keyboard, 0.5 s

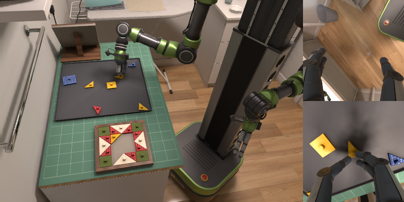R -131 828 986, 0 100 0, 23 0 97, 10, tips 0 -14 145, 12 13 147, -12 13 147. L 439 849 539, -12 90 -42, 55 41 73, 126, tips 0 75 145, 12 -74 147, -12 -74 147. Base. Camera 870, 3 73 68, 100 -5 0

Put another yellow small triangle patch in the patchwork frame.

R> f5 w1 x1
